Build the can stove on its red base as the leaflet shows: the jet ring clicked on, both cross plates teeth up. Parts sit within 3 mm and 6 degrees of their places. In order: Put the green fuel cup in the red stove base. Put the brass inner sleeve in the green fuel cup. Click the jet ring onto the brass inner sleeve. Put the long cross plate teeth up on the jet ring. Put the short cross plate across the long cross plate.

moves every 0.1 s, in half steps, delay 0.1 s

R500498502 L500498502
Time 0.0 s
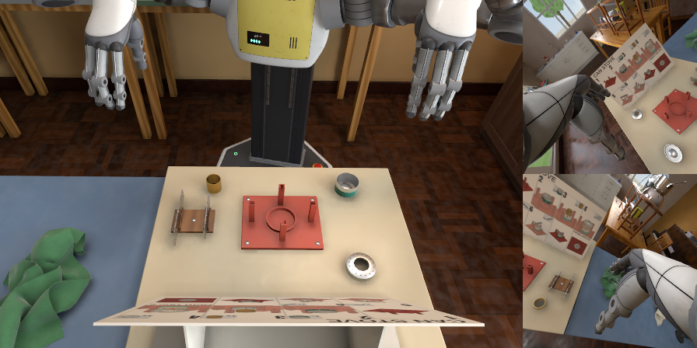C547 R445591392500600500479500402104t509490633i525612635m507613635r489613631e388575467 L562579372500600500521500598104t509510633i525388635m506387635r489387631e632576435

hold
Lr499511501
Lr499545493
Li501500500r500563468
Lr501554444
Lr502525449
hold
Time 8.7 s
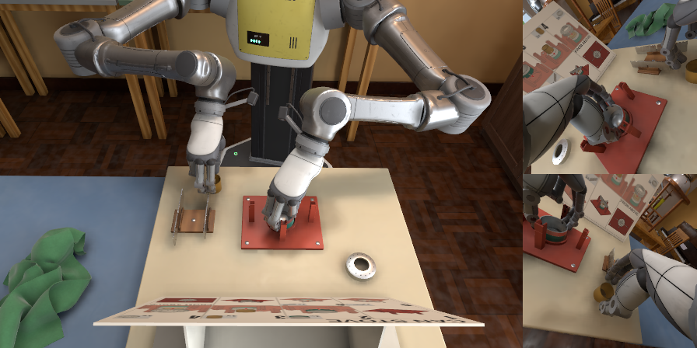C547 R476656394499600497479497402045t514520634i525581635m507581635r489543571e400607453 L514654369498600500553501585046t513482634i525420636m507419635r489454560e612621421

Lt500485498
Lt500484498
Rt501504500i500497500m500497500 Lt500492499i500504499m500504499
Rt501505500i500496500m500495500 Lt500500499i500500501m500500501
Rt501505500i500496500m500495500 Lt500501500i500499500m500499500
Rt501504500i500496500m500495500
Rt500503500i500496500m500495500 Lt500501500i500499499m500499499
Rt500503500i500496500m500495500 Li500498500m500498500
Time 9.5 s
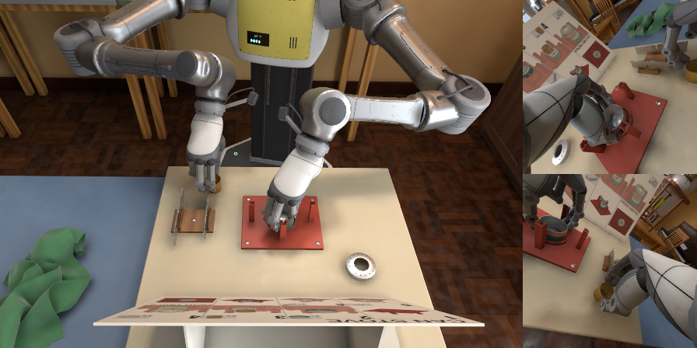C547 R476656394499600497479497402033t515526634i525576635m507575635r489543571e400607453 L514654369498600500553501585049t513484634i526418636m507418635r489454560e612621421

Rt500503500i500496500m500495500 L500488502t499504500i500494500m500494500
Rt500499500i500496500m500495500 L500468502t499507500i500491500m500491500r500502505
Rt500501500i501500500m500499500 L504442502500506500500t499505500i500493500m500493500r500501506
Rt500506499i500499500m500499499r500500499 L506420498500516500500t500502500r500500507
R502492502t501512498i499498499m500498498r500500497 L520420488500524500500r500501506
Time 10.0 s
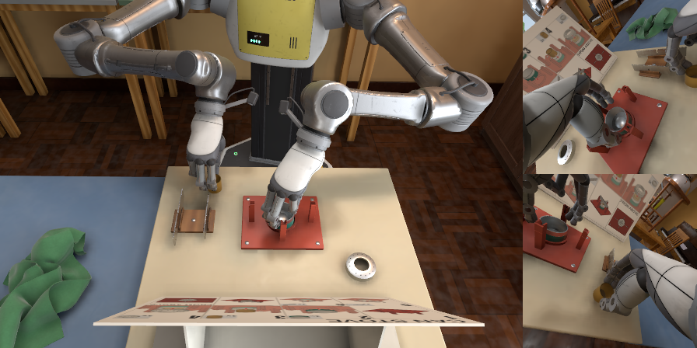C547 R476656394499600497479497402030t514526634i526572635m507570636r489543571e400607453 L515646369498600500555501583064t512490634i526409636m507409635r489455565e612614420

R502478500500502500500t501512497i499495499m500495498 L538438474500528500500
R512462494500504500500t501510498r500500497 L556466462500532500500r500502503
R528450484500508500500t501510498i499493499m500493498r500500497 L570492454500534500500
R548444474500510500500t500510498i499493498r500500497e560480462 L576514450500536500500
R566442462500512500500t500511497m500494498r500500497 L576526448498536500500
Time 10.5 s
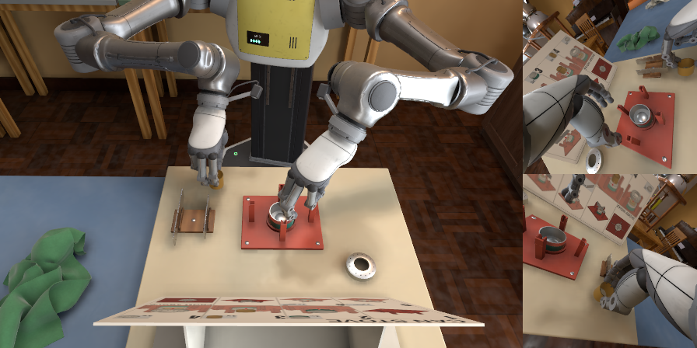C547 R480647391499600497475497403027t515528634i526572636m507570635r489543567e407602448 L528637360499600500577501564064t512489634i526409636m507409635r489457571e621608423

R576448454500514500500t501511497r500501497 L572536450498536498500
R580456452498514500500t501512497i499495499r500501497 L570540454498536498500
R582468452498514500500t501512497r500501497 L564546458500534498500
R586478449498514500500t500511498r500501498 L560546458500534498500
R580496452498512500500t500511498r500501498 L548544466498530498500e474508486
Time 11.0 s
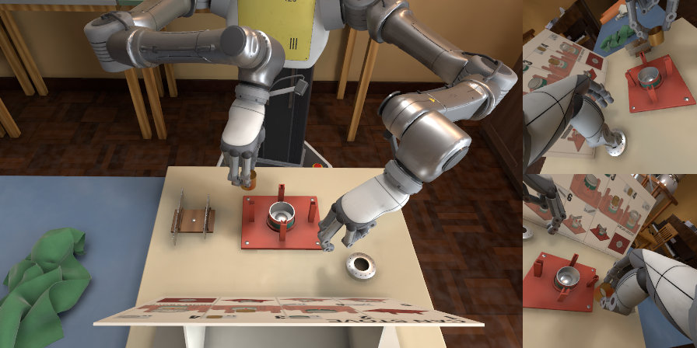C547 R498637379499600498464498407027t515528634i525572635m507570635r489544562e428596439 L545646348499600500592501539064t512489634i526409636m507409635r489457571e621611424

R568518458498512500500t500511498r500502499e592512481 L532534478498522500500e476506486
R548532472496510500500t500511498 L516518490498512498500e482508492
R524538486496506500500t500511497
R508528496496504498500t500512497 L500498502
R500514502498502498500t500512497
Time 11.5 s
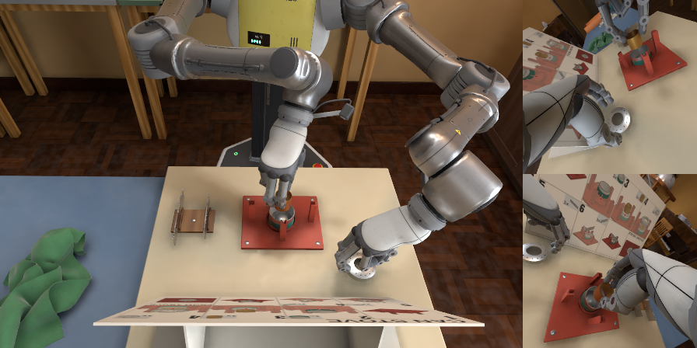C547 R514642370498600498455497411027t515528634i525572635m507570635r489547560e449597434 L553654342500600500597501522064t512489634i526409636m507409635r489457571e618613422

Rt500511498 L498498504500500500500
Rt500511498
R498498502t500511498
R496506502498500498500t500512497i500495499m500495499 L498500502t500503500i500497500m500497500
R494518504498500496500t500512497 L498504504
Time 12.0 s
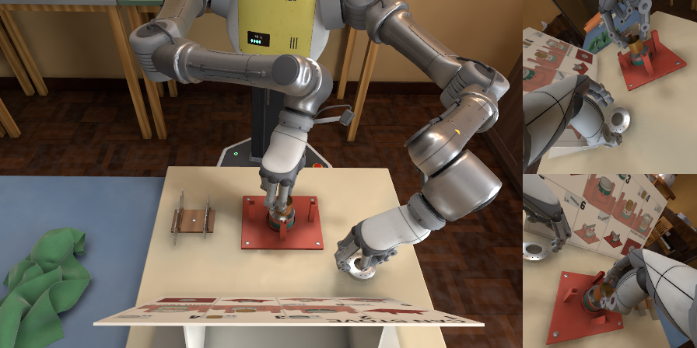C547 R515644369499600497454497411027t515528634i525572635m507570635r489547561e449598434 L553654342500600500597500522064t512489634i526409636m507409635r489457571e618613422

R494526504498500494500t500511497 L498514504
R496524504t500511498 L500524504
R498518502t500511497 L500526502
R498512502t500511497 L498522502500498500500
R498506502t500511497 L498514504
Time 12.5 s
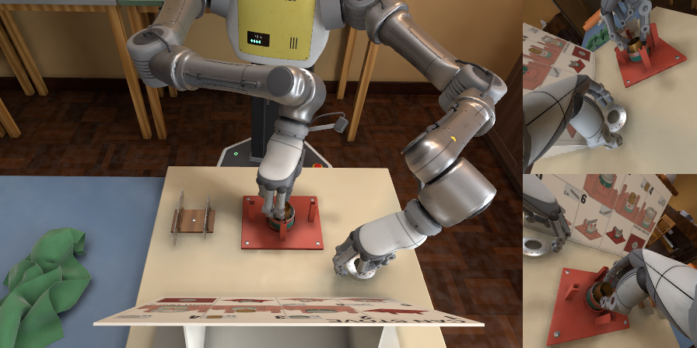C547 R514650370502600496454497411027t515529634i526572636m507570636r489547561e446602435 L553659342500600500597500522069t512492634i526406636m507406635r489457571e618615423

Rt500511497m499494497
Rt500511498
Rt500511498
Rt500511497m500495498
Rt500506499i500497500m500498500 Lt501495500i500502499m500503500
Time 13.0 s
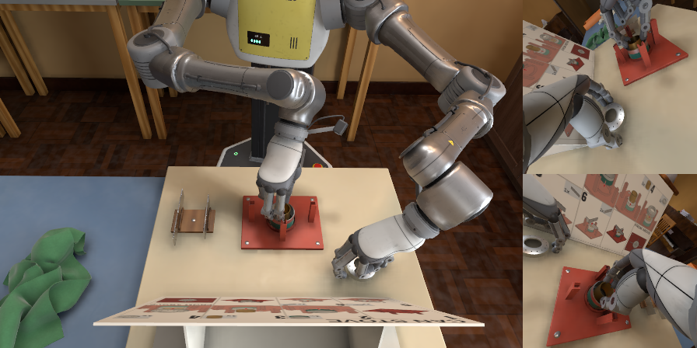C547 R514651370502600496454497411026t515529634i526572636m506569635r489547561e446603435 L553661342499600500597501523069t512492634i526406636m507406635r489457571e618616423

Rt500500499i500501500m500500501 L498500502t501494500i500504499m500505500
Rt500499500m500501500 Lt501494500i500504500
Lt501495500i500506500m500505500
Rt500499500i500501500m500501499 Lt501495500i500506500m500505500
Ri500502500m500502500 Li500505500
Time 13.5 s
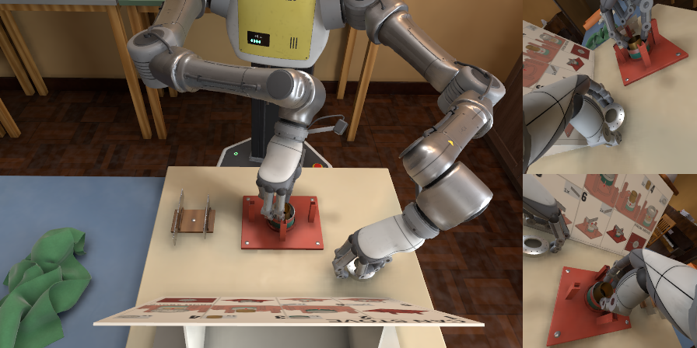C547 R514651370502600496454497411029t515526634i526573636m506571635r489547561e446603435 L553661342500600500597500523059t513486634i526412635m507411635r489457571e618616423

Rt499496500i500507500m500505500 Lt501496500i500505500m500505500
R498496502t499492500i500511500m500510500r500498505 Lt501496500i500500501m500505500
R496488502t498491500i500512500r500497507 Lt500501500
R494474500t499495500i500511500m501506500r500497507 Lt500492500i499504500
R478464494502500500500t500501500i500507500r500499506 L498494504500498498500t502476496i499511498m500509497r500499498
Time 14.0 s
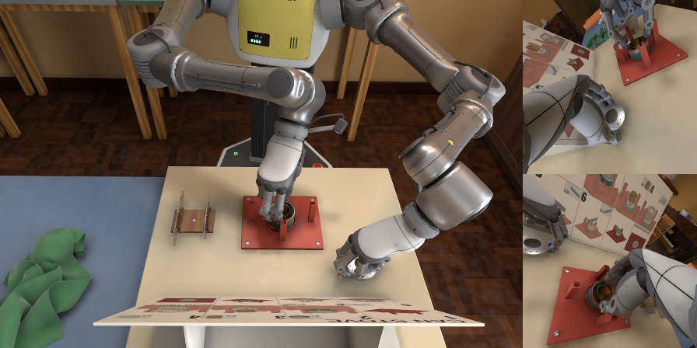C547 R514649370502600496454497411047t513519634i525583635m506580635r489544566e446601435 L553661342499600500597501523054t513486634i526416636m507416635r489457571e618616423

R450460488t500502500i500499500 L496480506500494498500t504461490i498518496m500516495r500500497
R424462482i500496500e448490508 L486462512500488500500t504459488i498521495m500519494
R408464481502500500500i500495500r500500501e440494510 L470446522500478500500t504459487i498522495m499520494r500500497
R402470479502500502500 L452440536500468500500t504459487i498523495r500500497
R402474479 L438442546500464500500t504459487r500500497
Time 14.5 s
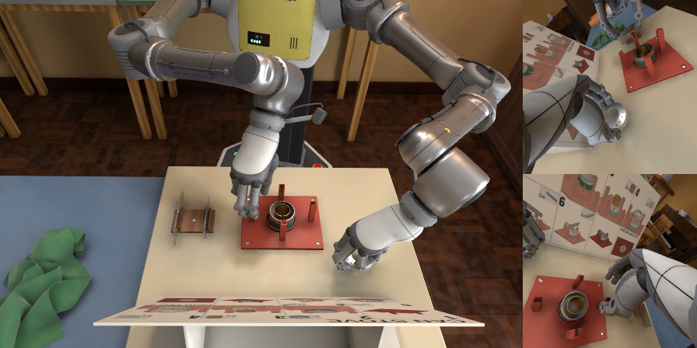C547 R500641366501600498454498411046t514520634i525582635m507582635r489544571e436598436 L550654344500600500595500532048t513482634i526416635m507418634r489457568e620613424

R402478479 L432450552500462500500t504459487m500518495r500499497
R400480477502500500500 L426456554500462500500t504459487r500499497
R400482477e450500520 L422464556500462500500t504459487r500499497
R400482477502500500500e456504518 L420472558500460500500t504459487
R402482477 L420480556500462502500t504459487r500499498
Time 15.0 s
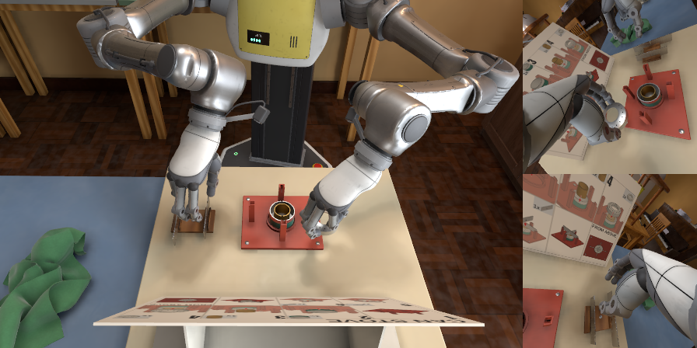C547 R471635358501600499454500411045t514520634i525581635m507582635r489543571e417595443 L530642359501600500576499565048t513482634i526417635m506418635r489456562e620609423

R406482477500500502500 L422492556500464502500t503459487
R420486482500500502500 L438508546500468500500t503459487r500498499
R442490488 L462522530500476500500t503459487
R466494494 L482522514500486500500t503459487
R488496498500500500500 L494512506t503459487
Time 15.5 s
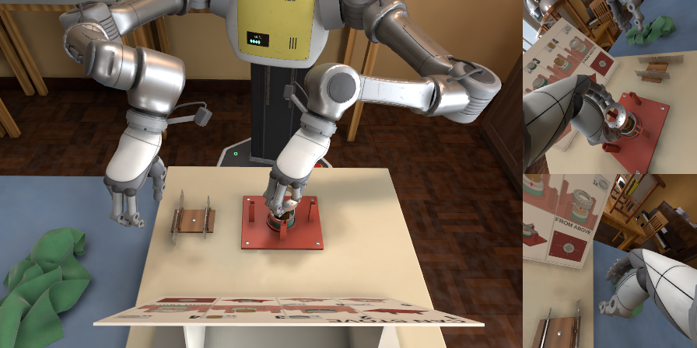C547 R450632353500600500454500411045t514520634i525581635m507582635r489543571e410594446 L515643370500600500554500584048t513482634i526417635m506418635r489453560e611613419

R498496502 Lt503459487
Lt503459487
Lt503459487
Lt503459487
L502498502t503459487
L504500502500498502500t503459487
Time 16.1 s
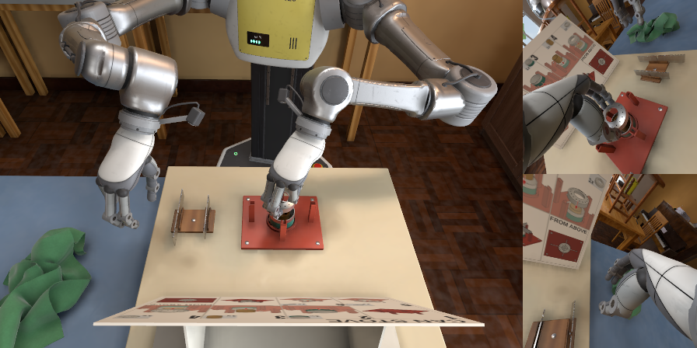C547 R450631353500600500454500411045t514520634i525581635m507582635r489543571e410594446 L514644370500600500553500585048t513482634i526417635m506418635r489453560e611613419

L508502502498498504500t503459487
L506514502t503459487
L502526502t503459487e504512504
L500532502t503459487
L502530500t503459487
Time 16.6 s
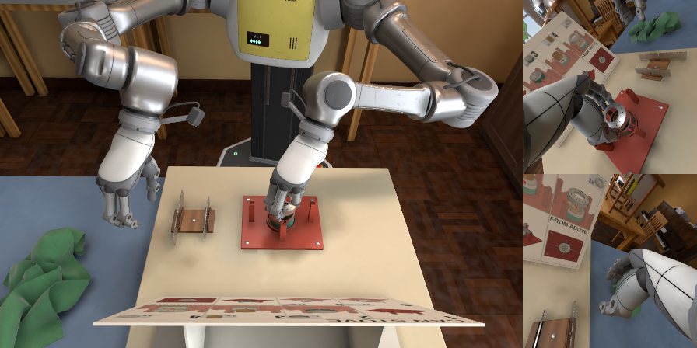C547 R450631353500600500454500411045t514520634i525581635m507582635r489543571e410593446 L515647370498600499553502585048t513482634i526417635m507418635r489453560e613616420

L502528500t503459487
L502522500t503459487
L502520502t503459487
L502520502t503459487
L502522502t503459487
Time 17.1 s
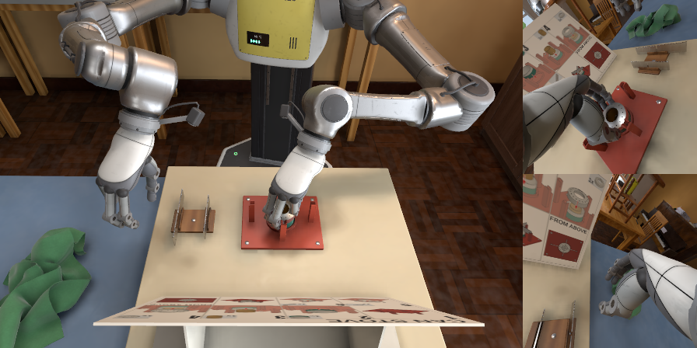C547 R450631353500600500454500411045t514520634i525581635m507582635r489543571e410594446 L515653370498600499553502585048t513482634i526417635m507418635r489453560e613619421

L502526500t503459487
L502528500t504459487i497522495
L502528502t504459487
L502526502t504459487m499518495
L502522502t504459487
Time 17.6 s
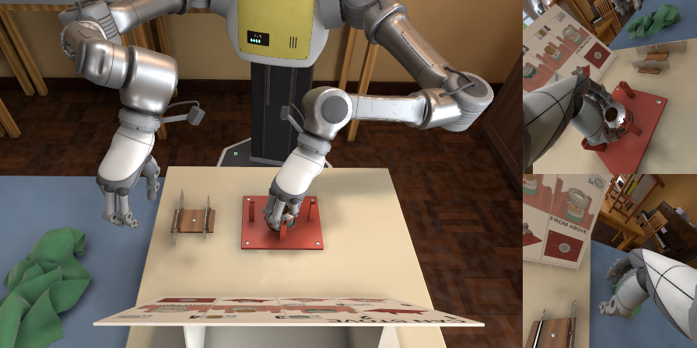C547 R450631353500600500454500411045t514520634i525581635m507582635r489543571e410594446 L515654370498600497553503585048t513482634i526417635m507418634r489453560e613620421

L502514502t504459487
L502504502t504458487
L502496502t504458487
L502490502t504458487
L502490502t504458487
